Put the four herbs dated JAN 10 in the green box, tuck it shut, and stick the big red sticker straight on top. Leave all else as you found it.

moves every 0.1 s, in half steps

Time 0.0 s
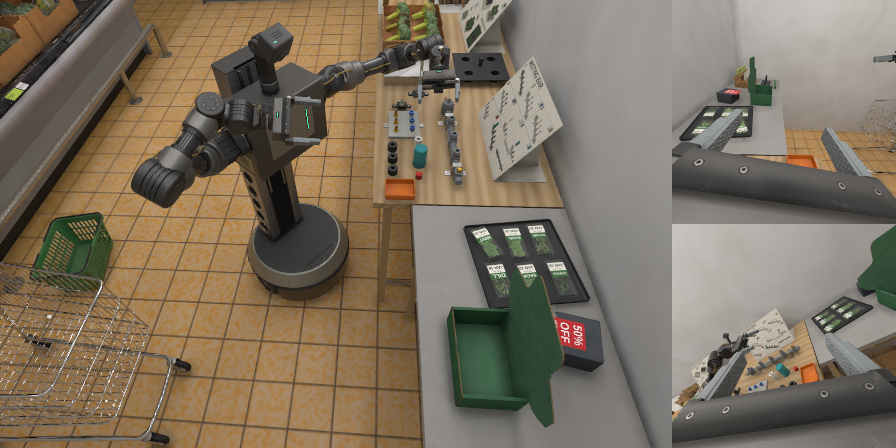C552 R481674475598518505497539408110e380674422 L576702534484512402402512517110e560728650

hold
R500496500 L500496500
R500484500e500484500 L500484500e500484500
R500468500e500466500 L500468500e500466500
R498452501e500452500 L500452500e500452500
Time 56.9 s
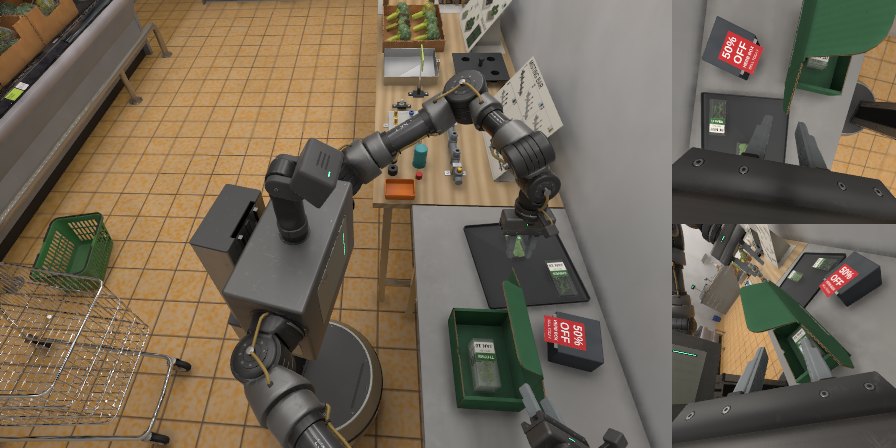C552 R589713303504551586581548467047e515676242 L605717387503596474400506508033e574649461

R509506487467484484500
R506504492477488490500
R501502496
hold
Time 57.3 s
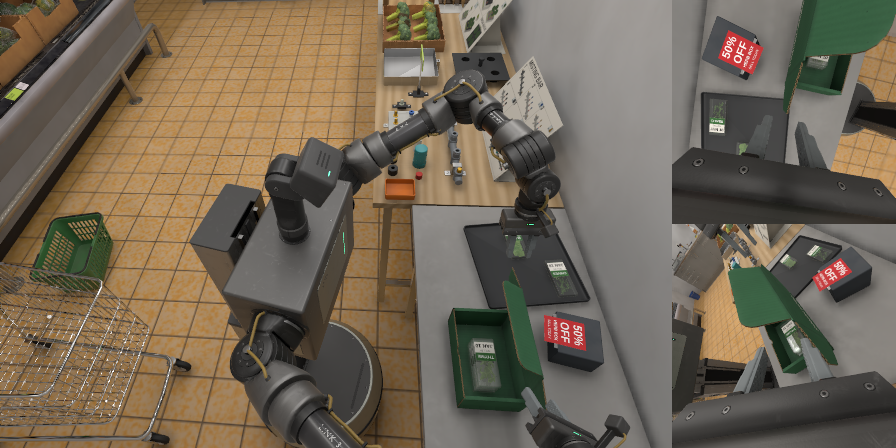C552 R590714302502561579586539467047e518666248 L605717388503596474400506508033e574649461

hold
hold
hold
hold
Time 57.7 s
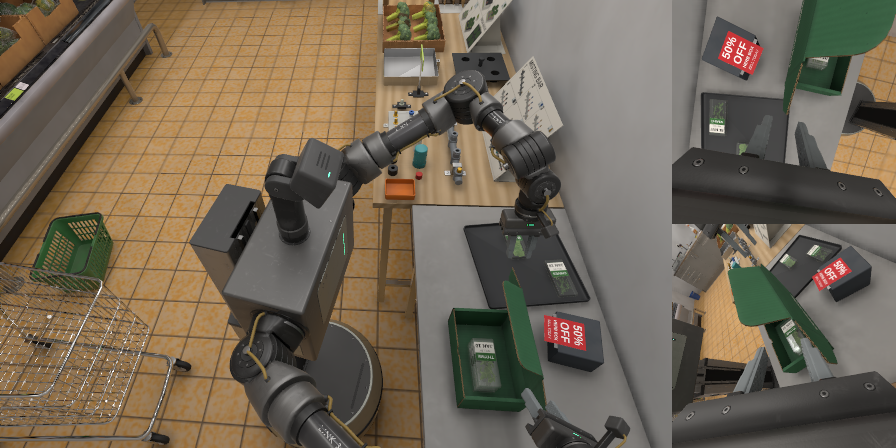C552 R590714302502561579586539467047e518666248 L605717387503596474400506508033e574649461

R499500504
hold
hold
hold
hold
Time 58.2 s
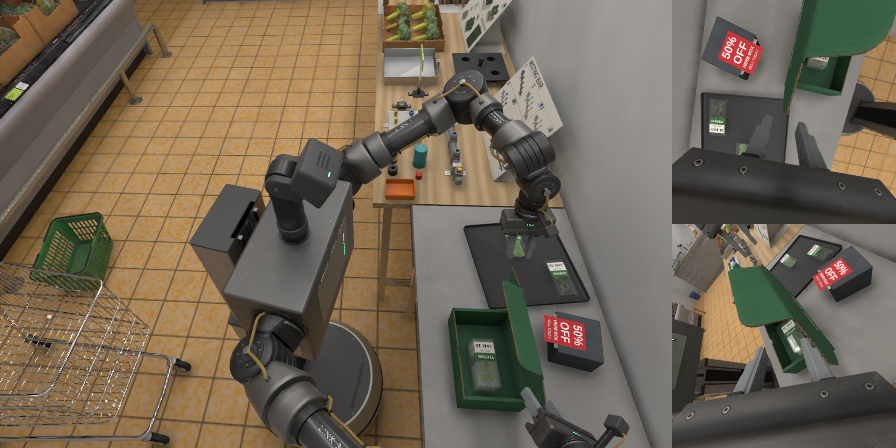C552 R590714302502561579586539467047e518666248 L605717387503596474400505508033e574649461

R506502492488494493497
R514506484476486488500
R516504481469482484500
R514504484466482482497
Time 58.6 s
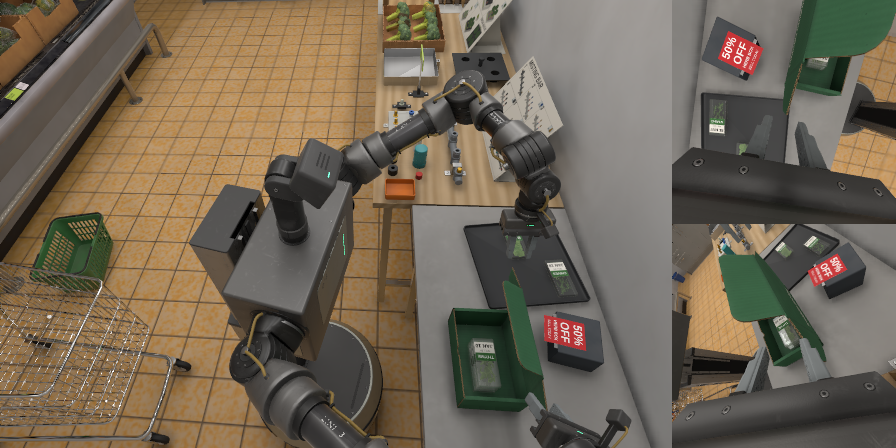C552 R592715300501570571591529470044e520660254 L605717387503596474400506508033e574649461

R510504485464482483500
R510504485465482485500
R510504483467482484500
R512504484467482484496
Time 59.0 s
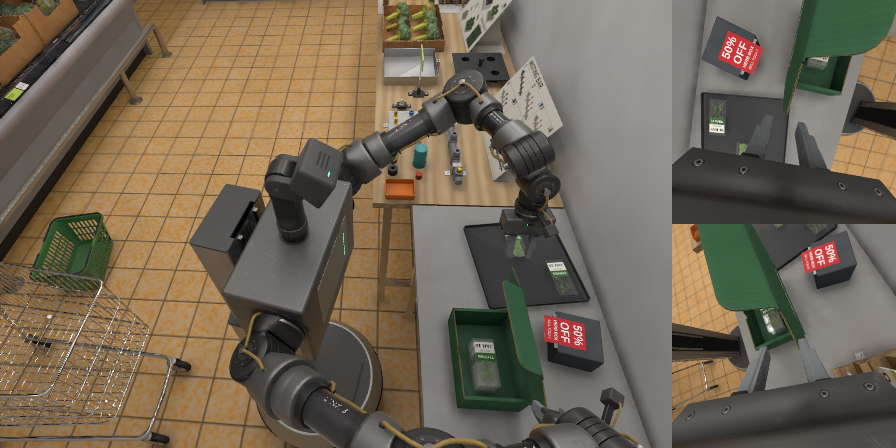C552 R594716297502584554596512476041e522650262 L605717387503596474400506508033e574649461

R512504484466482482500
R512504484466482482497e506472536
R512504482466482482500e508482529
R511508487469484484500e507492519 L499506496
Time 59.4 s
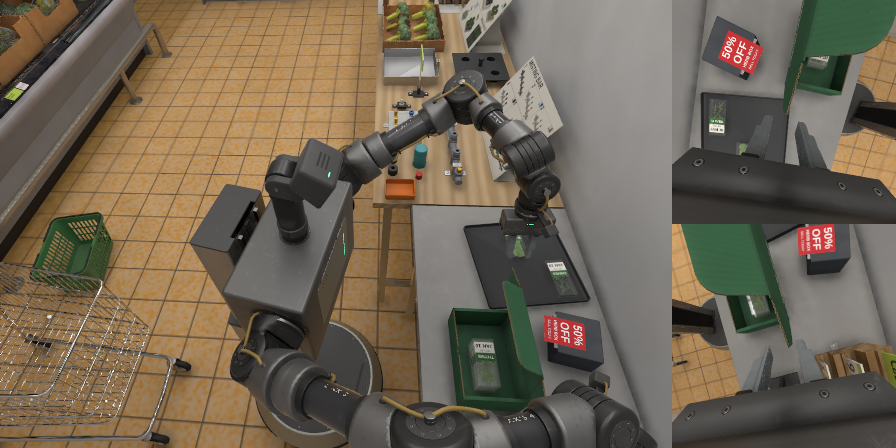C552 R596717293508594534599496488034e523645269 L605717388503596474400505508033e574649461

R508538500477490485500e506516492 L494538487500500492500
R502572514489496489500 L492572477500498485500
R503584518 L495582474499498488500
R507568517501500496500 L500568477498500494500
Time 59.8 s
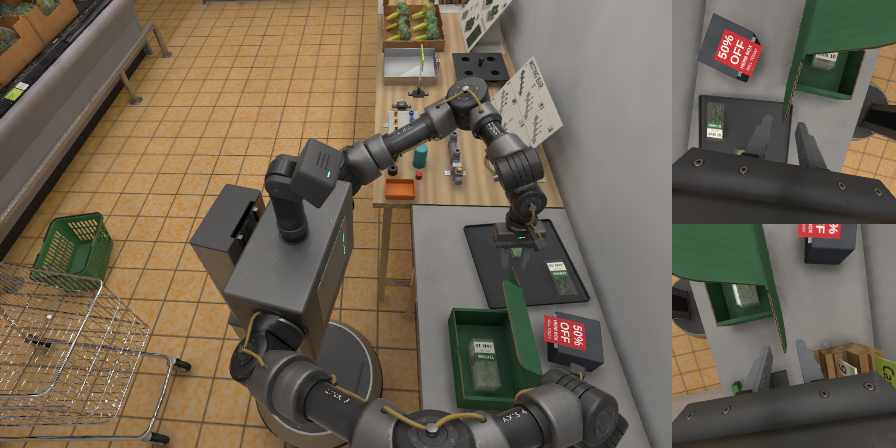C552 R597728295514596525599488493034e525650266 L604727384510596474401512507033e577655460

R505538511 L501540489
R500512506
L498500501
R496498501500500500466 L498498501500500500467
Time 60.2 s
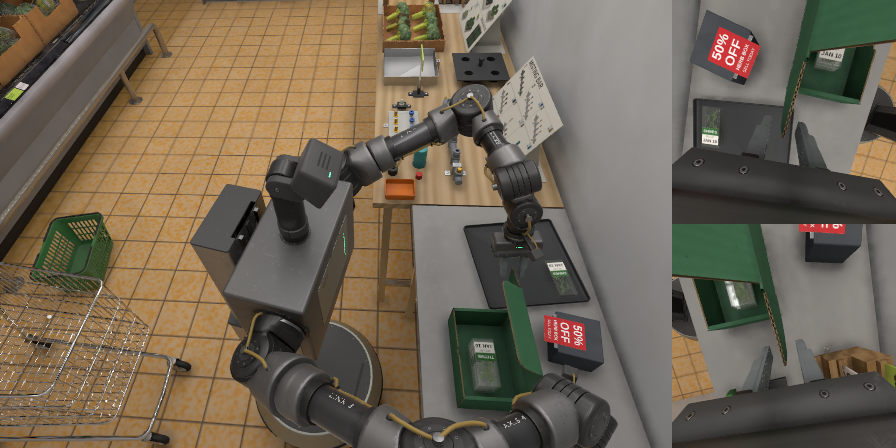C552 R598732296515596525599487493034e526653265 L605733383510596473401513507033e579658459

L499500498
hold
R502500499
hold
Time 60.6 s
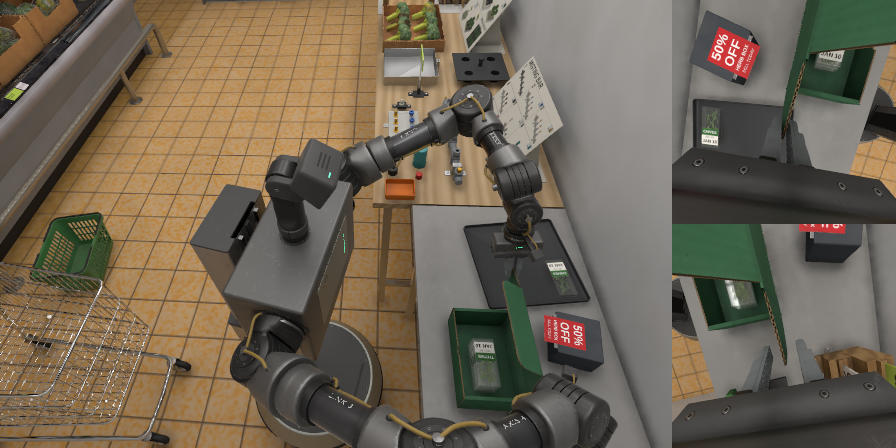C552 R598733296515596525599487493034e526653265 L605733382510596473401513507003e579658459

hold
hold
hold
R498500501500502500500 L498498501500498500500
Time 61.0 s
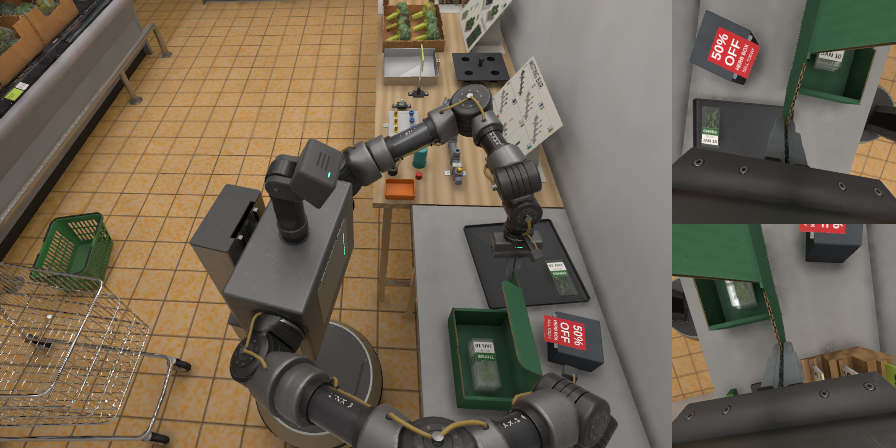C552 R598732296514596525599487493002e526653265 L605733383510596473401513507002e579658459

R492502502502516501500 L492500500499484502500
R486502504505532503500 L485500500497468505500
R481502505505542505500 L479500497495458505500
R481502505505542505500 L478500496496456507500
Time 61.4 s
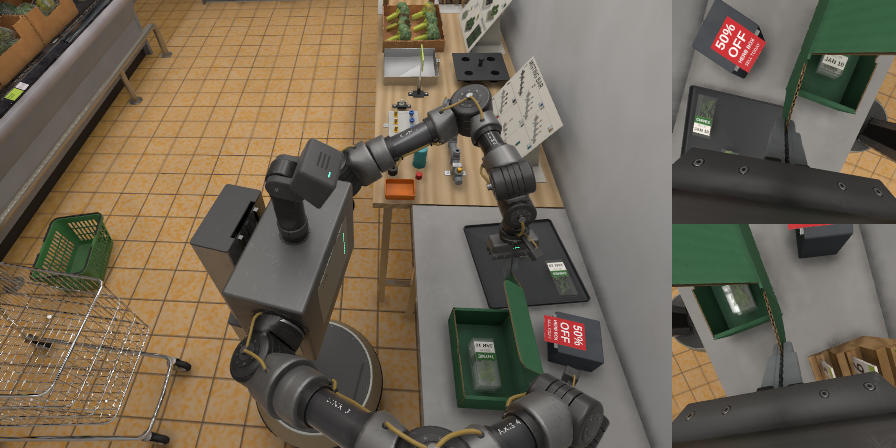C552 R596733297517595525596489475002e524654262 L602733383513596474401511490002e579658460

R481500507503542505500 L479500493496458507500
R482500509503542505500 L481500493496458507500
R483500513503544505500 L481500491498458507500
R483500513503544505500 L480498489498456507500e500488477
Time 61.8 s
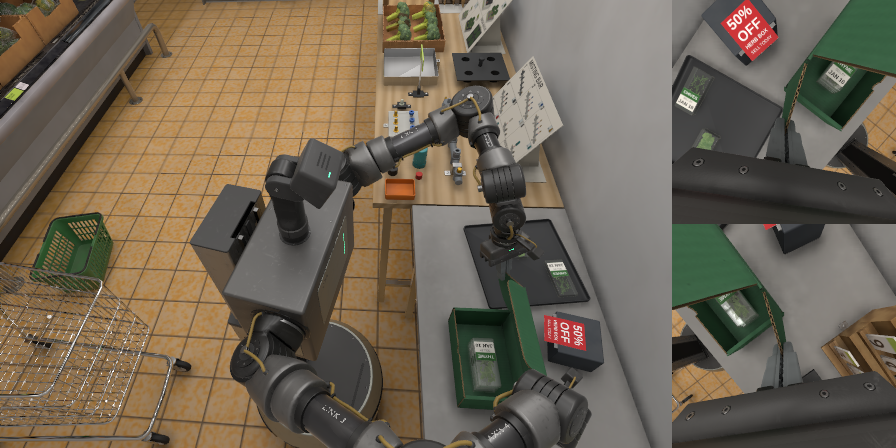C552 R592733298520595522585494448002e521655258 L599733381517596476408506462002e579658458

R483500515503542503500 L480498487497458505500e499486473
R481500515502542501500 L480498487499458502500e499482471
R482502517502542499500 L479500485498458501500e494472464
R482500519502542499500 L481500484498456501500e492466461
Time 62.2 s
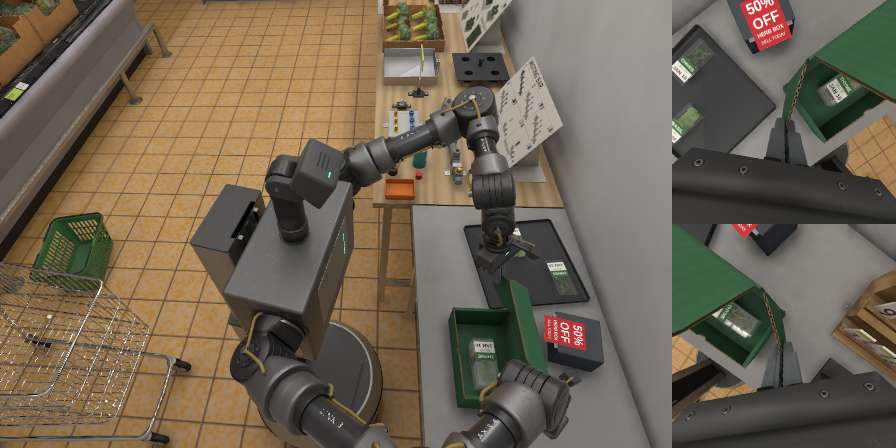C552 R589733301525595517567496426002e520655256 L595733379522595480423504437002e579655452

R485500521502542499500 L481500482499456502500
R485500523502542501500 L483500482499456502500
R490502523502542499500 L485500481499458502500e488472449
R490500523502542499500 L487500481498458501500e485466446
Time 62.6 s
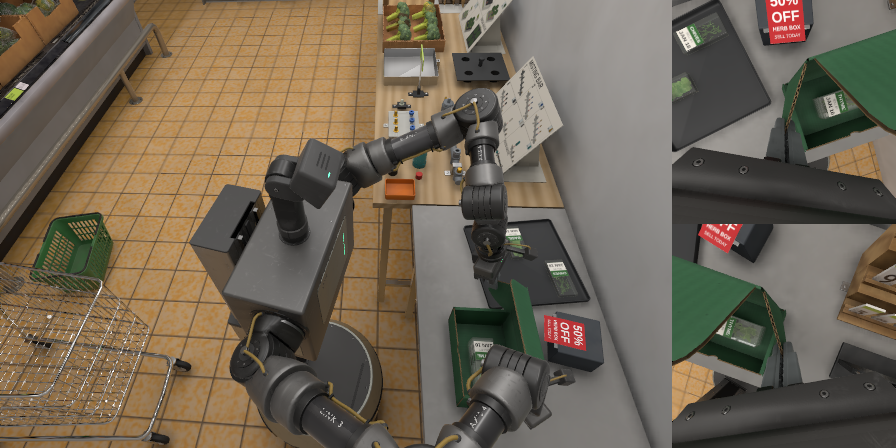C552 R586733305528595511543498410002e521655258 L592733375527595485445503417002e577650443

R492502523502542499500 L488500478498458501500e487474445
R492502523502542499500 L487500476498458501500e485476444
R492504525501542496500 L487502476497458497500e479472439
R492506525502542491500 L486504479496458493500e479476439
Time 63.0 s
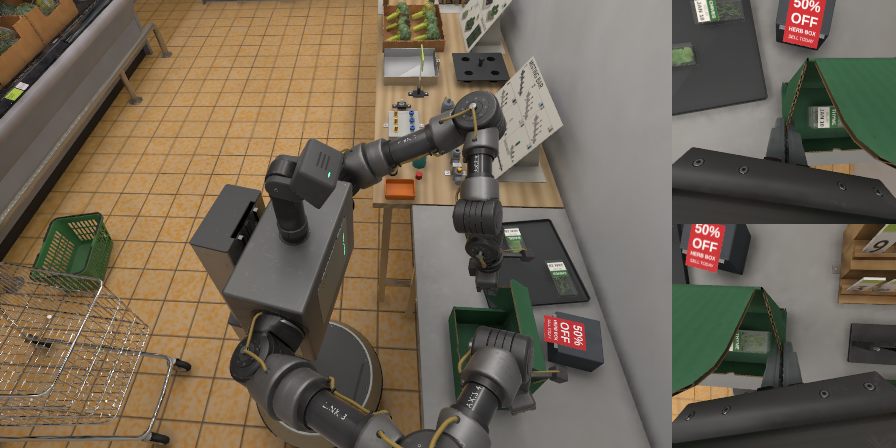C552 R585733310532595504515499401002e524654262 L589733371531595492471502404002e574644432

R490508525503540489500 L486506477495460489500e483486438
R487510522502538485500 L484510478494462485500e477484432
R482518519502530477500 L481516482492470477500e467478422
R479524514502522468500 L476522488494478469500e463482410
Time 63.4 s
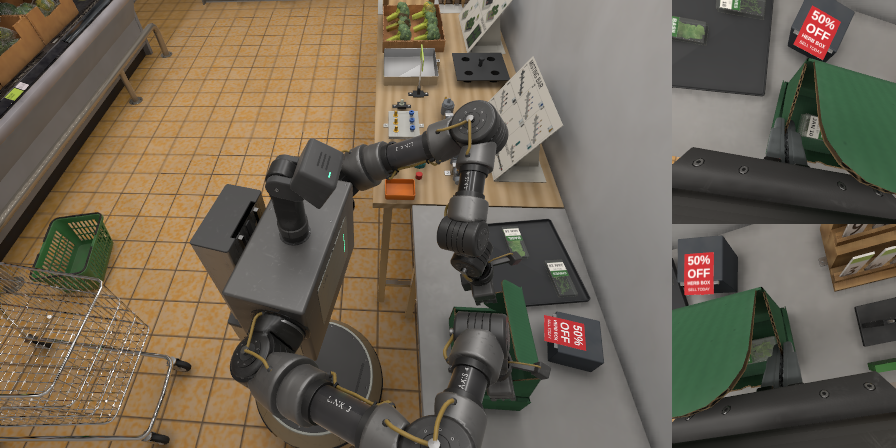C552 R583735314542591496490501401002e527653266 L586736367542591498496499400002e570641418

R475530507498512463500 L474526495494488464500e454488398
R476532502498506463500 L475528499496494464500e445494387
R480534501496502464500e523510531 L480530503498498461500e440508377
R482532501497500468520e528500548 L482528503499500465500e444526383
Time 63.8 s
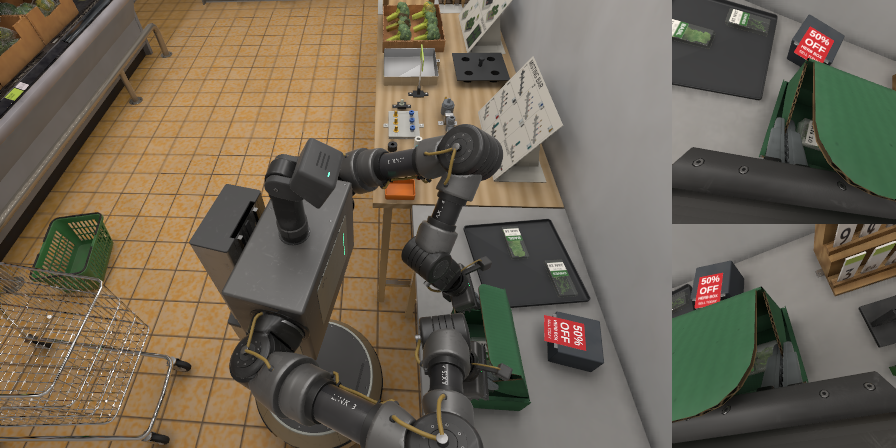C552 R578741316564576493485504401002e530656269 L582741366563577498501496400002e560640397

R488522501497500480500e519494540 L488518501498500478500e463524423
Le480512464
hold
hold
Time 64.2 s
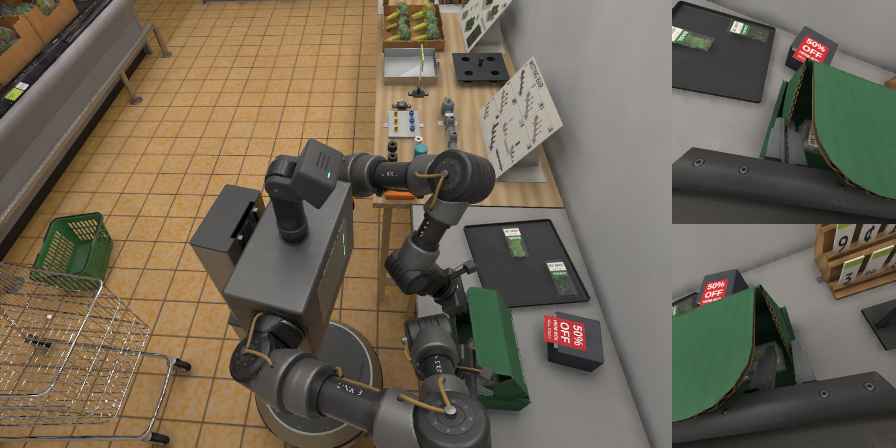C552 R577744316571570492485504401022e533656274 L580744366570571497500496400002e555643387

hold
R496496499501500502500
R481478499498498509500
R466460497496494516500
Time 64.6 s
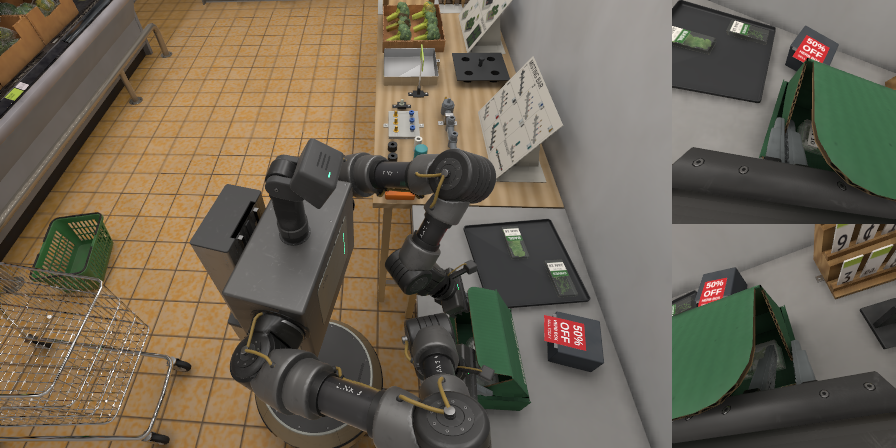C552 R575742316569572492485504401022e532654274 L580744366570571497500496400002e555643387

R467454486493486521497
R476460473496480524500
R488468462499474525500
R497472457502470522493
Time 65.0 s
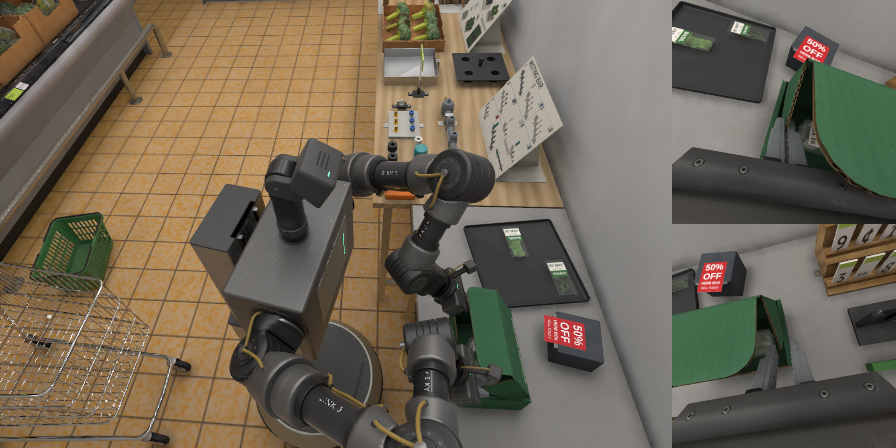C552 R570734311558581497497499400019e520649261 L580744366570571497500496400002e555643387

R501466467502466516500
R503454479503464510497
R502440493501462502500e440494454 L501500502
R502434501501460496500e445490465
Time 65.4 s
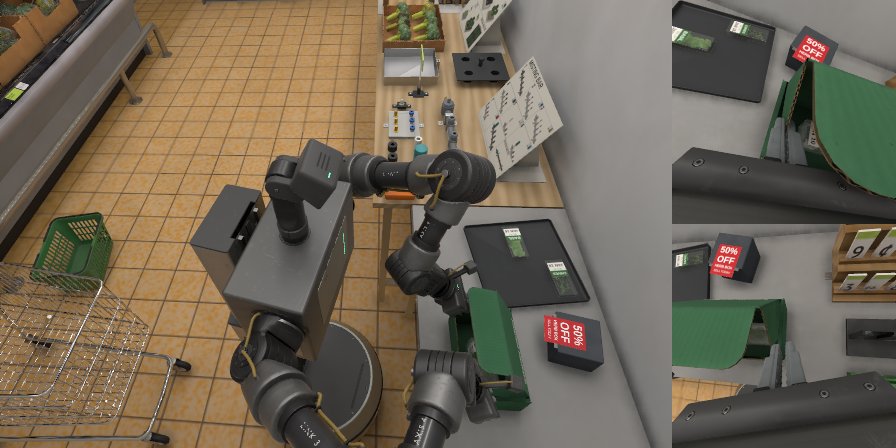C552 R571726306551585511521500402007e507651247 L580744366570571497500496400002e555643387

R504430507502460491500
R506434507504462493500
R503458505503476495500
R503482503501490498503
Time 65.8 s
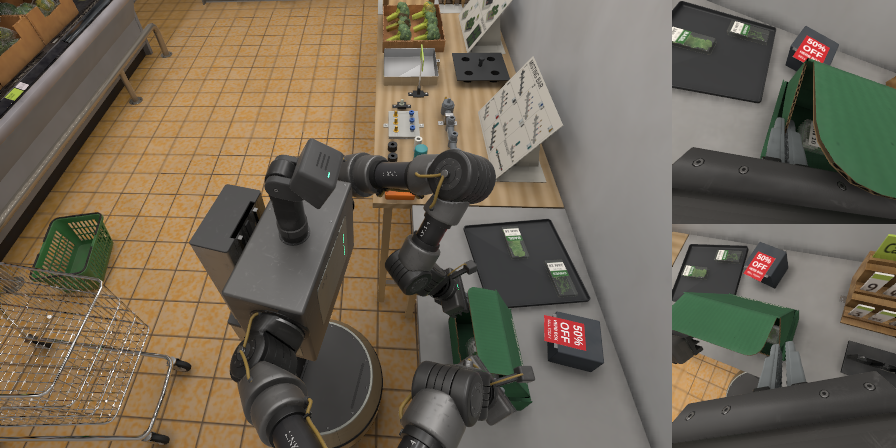C552 R571714307551583525544501410007e499650242 L580744366570571497501496400002e555643387

R501498502500498500503
R501502502500500500503
R500502500500500500496
hold
